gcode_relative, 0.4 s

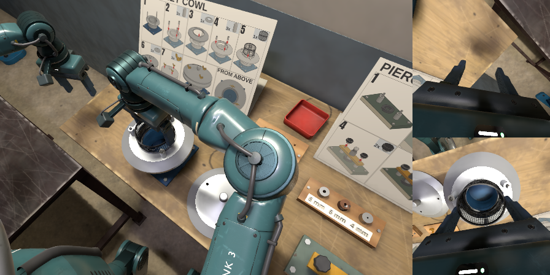R 453 56 140, 0 0 -100, 25 97 0, 97. L 508 342 119, -1 0 -100, -17 99 0, 68. Base. Camera 205 -221 690, 43 23 -87, 38 -92 -5

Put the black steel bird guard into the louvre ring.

T1 G91 G1 X0.2 Y0.0 Z-9.2 A0.0 B0.0 C0.0 S93.2
